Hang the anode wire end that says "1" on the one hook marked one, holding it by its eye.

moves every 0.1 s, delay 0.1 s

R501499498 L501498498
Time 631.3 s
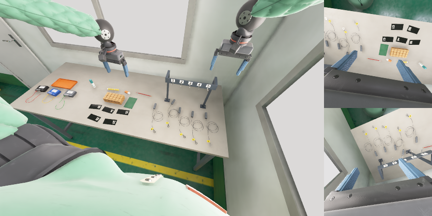C552 R576586371500600500406500534110e631458281 L437605393500600500406500534110e345494325

R501500498 L501499498
R501503498e499509509 L500502498e505504507
R501506498e499514508 L500506498e505508507
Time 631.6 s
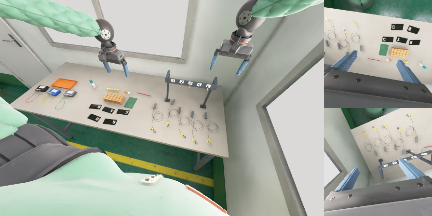C552 R576586371500600500406500534110e631458281 L437605393500600500406500534110e345494325

R500511498e499518508 L500510498e505512507
R500514499e498521508 L501513499e506515507
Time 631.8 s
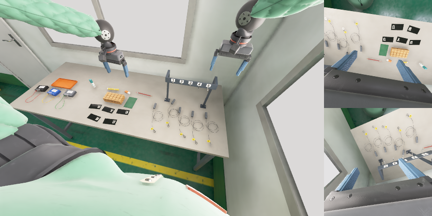C552 R576586371500600500406500534110e631458281 L437606393500600500406500534110e345494325

R501518498e498525508 L501517498e505520507
R501521498e499528508 L500521498e505522507
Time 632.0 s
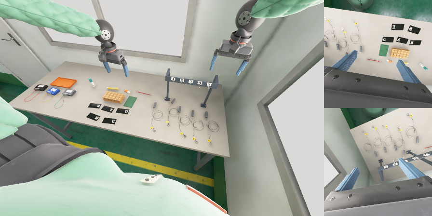C552 R575586371500600500406500534110e631458281 L437605393500600500406500534110e345494325

R501524498e499529510 L500524498e506523508
R501527498e499530511 L500526498e506523509
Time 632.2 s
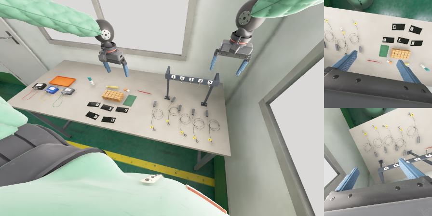C552 R576586371500600500406500534110e631458281 L437605393500600500406500534110e345494325

R501525498e499529510 L501523498e506523509
R501521498e499528509 L501520498e505522507
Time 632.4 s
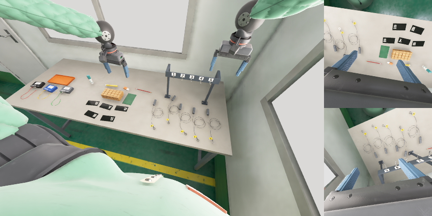C552 R576587371500600500406500534110e631459282 L437607393500600500406500534110e346494326

R501519498e499527508 L500519498e505522507
R501519498e499527508 L500520498e505522507
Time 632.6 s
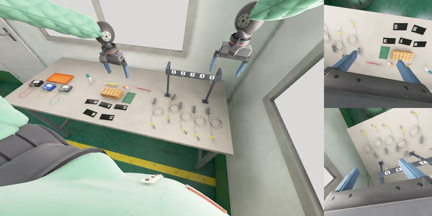C552 R576588371500600500406500534110e631459282 L437607393500600500406500534110e346494326

R500519498e499526508 L500518498e505521507
R500520499e499526509 L501519498e506520507
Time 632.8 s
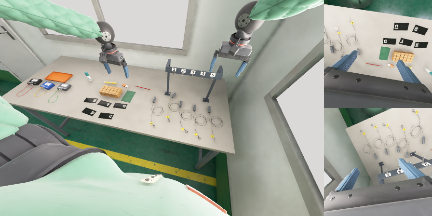C552 R576587371500600500406500534110e631459282 L437607393500600500406500534110e346494326

R501520499e499526508 L501519498e506520507
R501519499e499526507 L500519499e505521507
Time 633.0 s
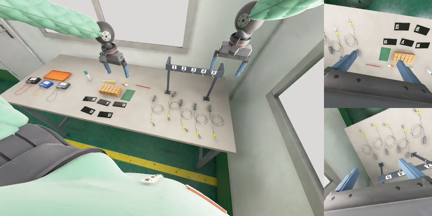C552 R575588371500600500406500534110e631459282 L437607393500600500406500534110e346494326

R501518498e499526507 L500518499e504521506
R501520498e499526508 L500519498e505521507
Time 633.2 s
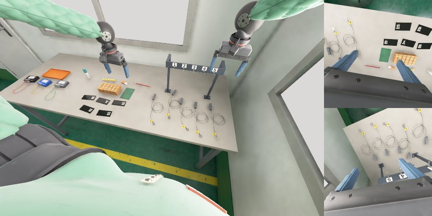C552 R576587371500600500406500534110e631459282 L437607393500600500406500534110e346494326

R501520498e499526508 L501519498e505521507
R500519498e499526508 L501519498e505521507
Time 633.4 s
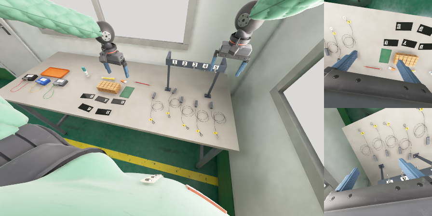C552 R576587371500600500406500534110e631459282 L437607393500600500406500534110e346494326

R500519498e499526507 L500518498e505521506
R501521499e499527508 L500520498e505522506
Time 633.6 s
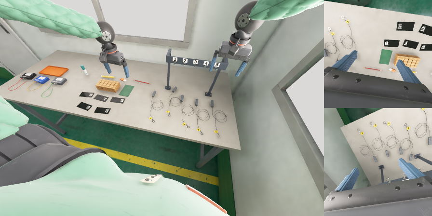C552 R576587371500600500406500534110e631459282 L437607393500600500406500534110e346494326

R501520499e499527507 L500519499e505522506
R501521498e499528507 L500521499e505523507
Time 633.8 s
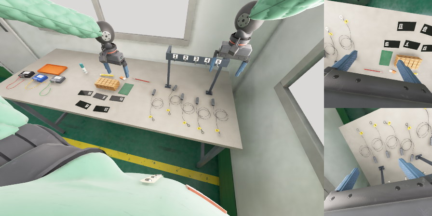C552 R576587371500600500406500534110e631459283 L437607393500600500406500534110e346494326

R501521498e499527507 L500521498e505522507
R501520498e499526507 L501520498e505522507
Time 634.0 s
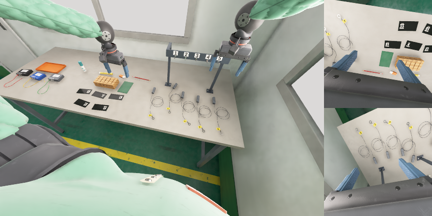C552 R576587371500600500406500534110e631459282 L437607393500600500406500534110e346494326

R500520499e499527508 L501519498e505522506
R500520499e499527507 L500519499e504522506
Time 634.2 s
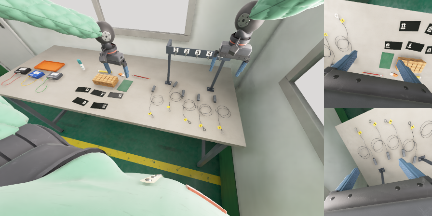C552 R576587371500600500406500534110e631459283 L437607393500600500406500534110e346494327

R501521498e499527508 L500521499e505522507
R501520498e499526507 L500520498e505522507
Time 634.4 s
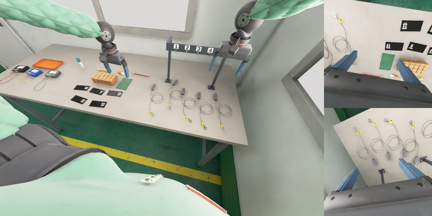C552 R575587371500600500406500534110e631459283 L437607393500600500406500534110e346494327

R501520499e499527507 L501519498e505522506
R500521499e499528507 L501520498e504523506
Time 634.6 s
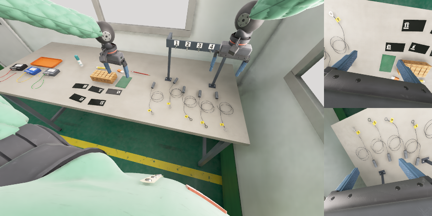C552 R576587371500600500406500534110e631459283 L437607393500600500406500534110e346494327

R500522498e499528507 L500521499e504523506
R501521498e499527507 L500520499e504523506
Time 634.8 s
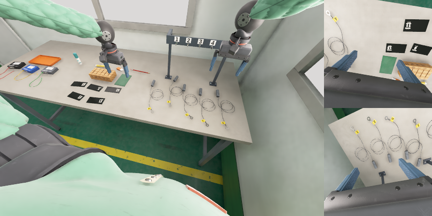C552 R576587371500600500406500534110e631459283 L437607393500600500406500534110e346494327

R501520499e499526507 L500519499e504522506
R501518499e499526506 L500518498e504521505
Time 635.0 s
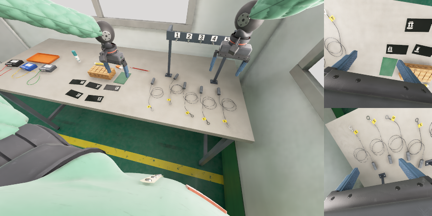C552 R576587371500600500406500534110e631459283 L437607393500600500406500534110e346494327

R500515499e499524504 L500514498e504520504
R501511498e499520505 L501511498e504516504
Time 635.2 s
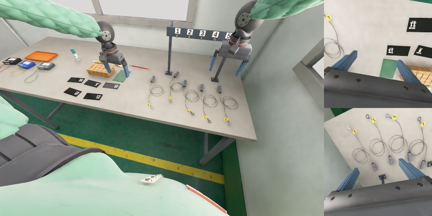C552 R576587371500600500406500534110e631459283 L437606393500600500406500534110e346494326

R501507498e499514506 L501506499e504510506
hold
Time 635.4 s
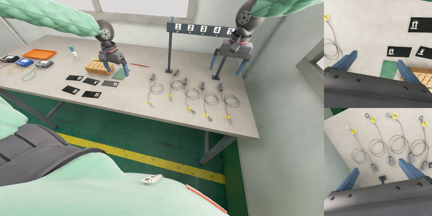C552 R576586371500600500406500534110e631458282 L437605393500600500406500534110e346494326

L500500499
hold
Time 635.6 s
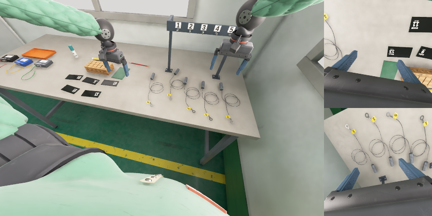C552 R576585371500600500406500534110e631458282 L437605393500600500406500534110e346494326

hold
hold
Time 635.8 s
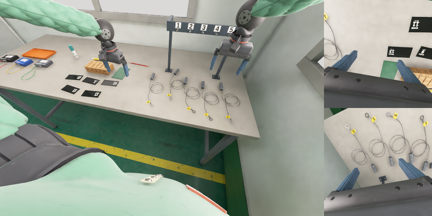C552 R576586371500600500406500534110e631458282 L437605393500600500406500534110e346494326

L510499495500499500500
L520499491500498500500
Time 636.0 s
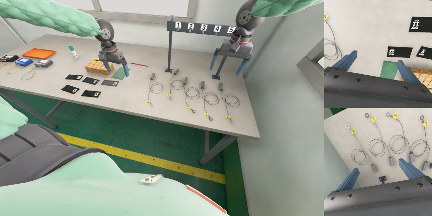C552 R576586371500600500406500534110e631458282 L437605393500600500406500534110e346494326

L532500487500496500500
L540500485500495500460
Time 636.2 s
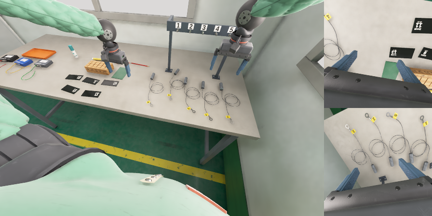C552 R576586371500600500406500534110e631458282 L441605392500600499405500532110e349492328

L546501482500495500460
L549502481500494500460
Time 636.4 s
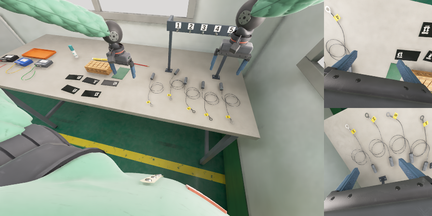C552 R576586371500600500406500534110e631458282 L449606389500600500404500529110e355487333

L551503480500494500460
L552504480500494499460e550487532
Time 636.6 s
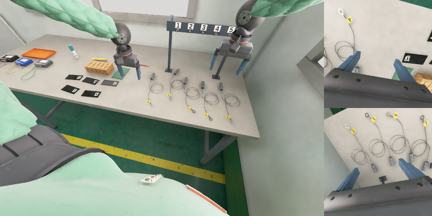C552 R576586371500600500406500534110e631458282 L459606386499600500403499525082e364483338

L551505480501494499460e539504533
L550505481501494499500e532518535
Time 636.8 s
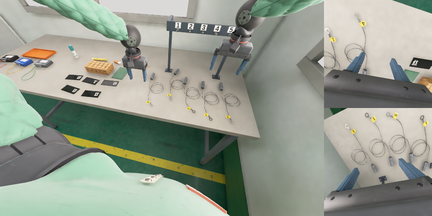C552 R575586371500600500406500534110e631458282 L470607382499600500402499521062e374479344

R499499499 L550507481500494499500e534519536
L551509481500494499500e539520536
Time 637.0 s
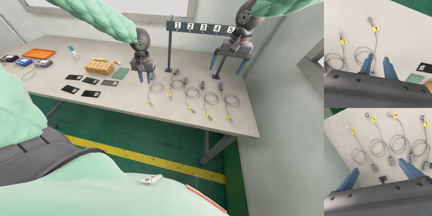C552 R575586371500600500406500534110e630458282 L480609378499600500401499516030e380481351

R501499499 L551512481500494499500e543520535
L548514482500494499500e547517532
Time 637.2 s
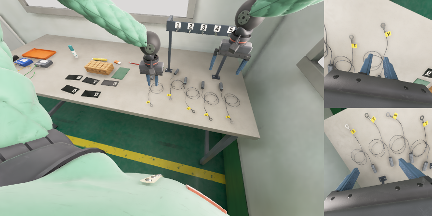C552 R575586371500600500406500534110e630458282 L491611374499600500401499512030e388484357

R501498498 L544516483500494500500e542522531
L537518485500495500500e537527528
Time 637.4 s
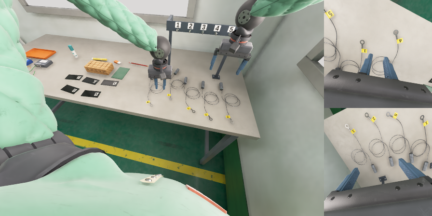C552 R575586371500600500406500534110e630458282 L501614370500600500400500508030e397487363

L526519489500497499500e530522521
L517515494e524514514
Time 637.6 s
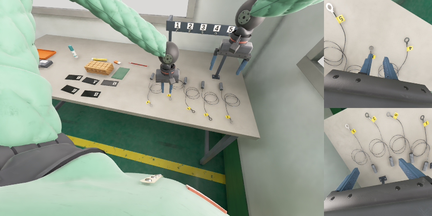C552 R575586371500600500406500534110e630458282 L508618367499600500400499504030e405491369

L508509497
hold
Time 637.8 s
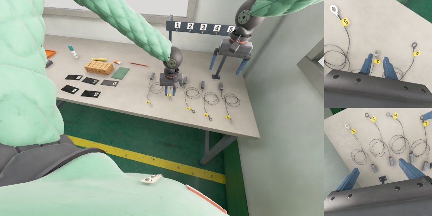C552 R575586371500600500406500534110e630458282 L512622366500600500400500503030e409493371

hold
hold
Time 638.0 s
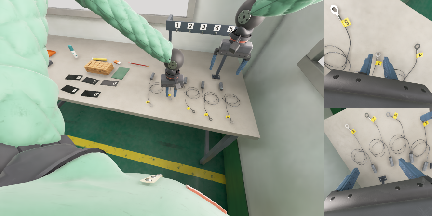C552 R575585371500600500406500534110e630458282 L513622366500600500400500503030e410494372

hold
hold
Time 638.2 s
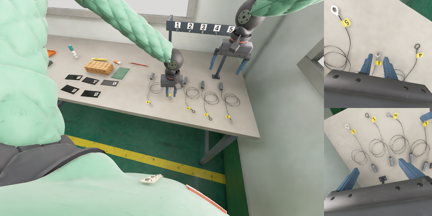C552 R575585371500600500406500534110e630458282 L513622366500600500400500503030e410494372

L500498498
hold
hold
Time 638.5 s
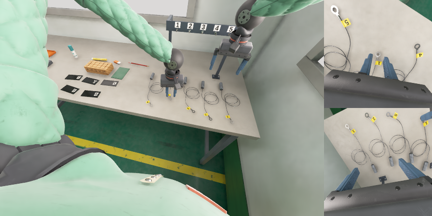C552 R575585371500600500406500534110e630458282 L513622366500600500400500503030e410494372

hold
L501505500500499500500
L501511501500498500500
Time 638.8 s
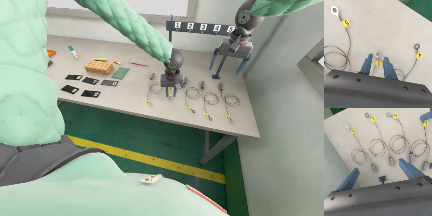C552 R575585371500600500406500534110e630458282 L513622366500600500400500503030e410493372

L500515501
L500514500
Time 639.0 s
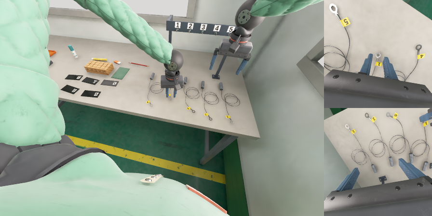C552 R575585371500600500406500534110e630458282 L513625366500600500400500502030e411495373

L500511499
L500507499
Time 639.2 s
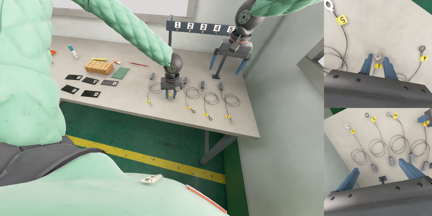C552 R575586371500600500406500534110e630458282 L513628366500600500400500501030e413496374

L500503499
hold
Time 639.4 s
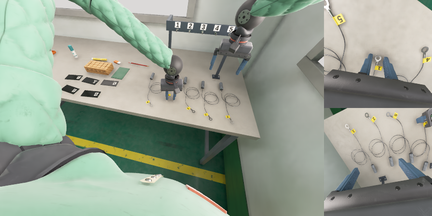C552 R575585371500600500406500534110e630458282 L513630366500600500400500501030e413497374

L500499499500500500470
hold
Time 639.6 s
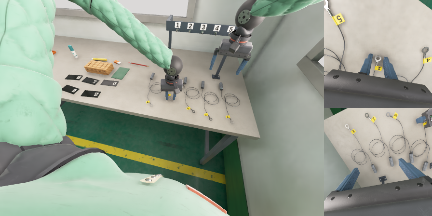C552 R575585371500600500406500534110e630458282 L513630366500600500400500501030e413497374

hold
hold
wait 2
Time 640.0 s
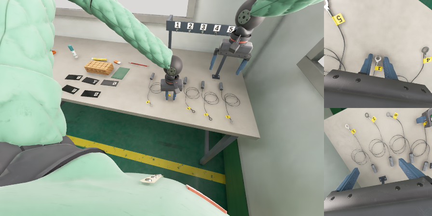C552 R575585371500600500406500534110e630458282 L513630366500600500400500501030e413497374

hold
hold
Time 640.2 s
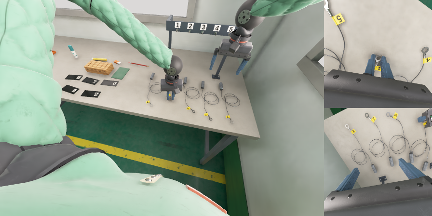C552 R575585371500600500406500534110e630458282 L513630366500600500400500501016e413497374

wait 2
L501493499500502500500
L501487499500505500500
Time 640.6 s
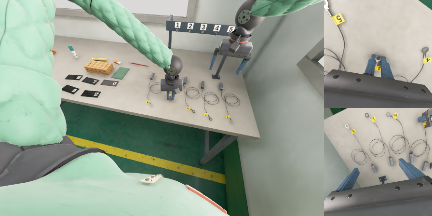C552 R575585371500600500406500534110e630458282 L513630366500600500400500502016e413497374

L500483500500510500500
L500484500500514501500e495502500
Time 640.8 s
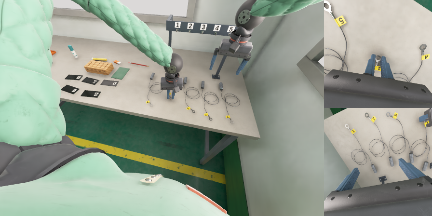C552 R575585371500600500406500534110e630458282 L513627366500600500400500506016e413496373

L500484500498517501500e495503500
L500484501497518501500e496503500
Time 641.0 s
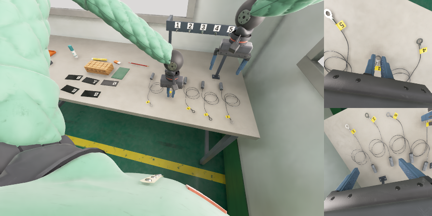C552 R575585371500600500406500534110e630458282 L513624367499600499402499517016e411495373

L501483502496519502500e497504501
L501484502495519503500
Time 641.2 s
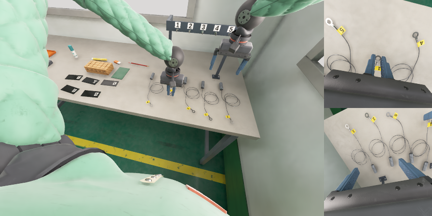C552 R575585371500600500406500534110e630458282 L513621367498600497405499531016e409495372

L500485502495519503500
L500484502496519503500
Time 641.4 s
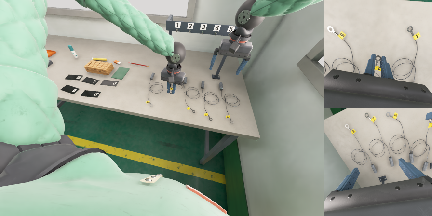C552 R575585371500600500406500534110e630458282 L513618368496600493410499544016e409495372

L500484502497519503500
L501485502497518503500
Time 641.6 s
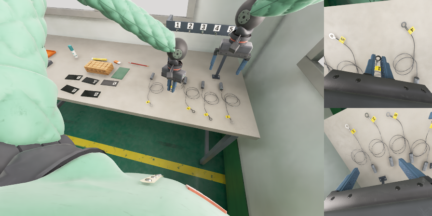C552 R575585371500600500406500534110e630458282 L513614369493599491417499556016e408495372

L501485503497518504500
L500485503497519504500
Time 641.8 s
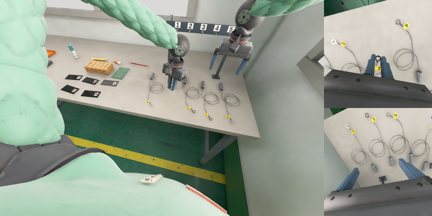C552 R575585371500600500406500534110e630458282 L513611369489599490425498567016e409494372

L500485503497519504500e509503504
L500485502497519505500e510503505
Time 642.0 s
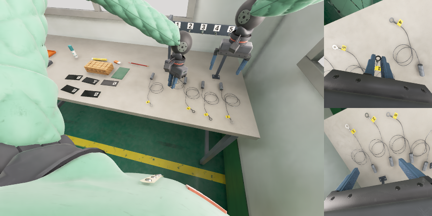C552 R575585371500600500406500534110e630458282 L513609370485598490436498577016e410493372

L500485503498518505500
L501485503498519505500
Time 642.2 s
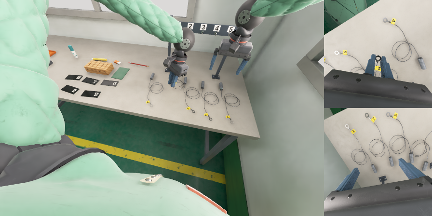C552 R575586371500600500406500534110e630458282 L513606371480598490447498584016e411493372

L501484503498519505500e511502504
L500485503499519505500e507508506
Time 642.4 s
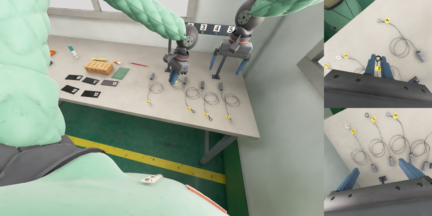C552 R575586371500600500406500534110e630458282 L513603372476597492459498591016e413492372

L500484504499519505500e506511507
L500484505499519505500e506511507
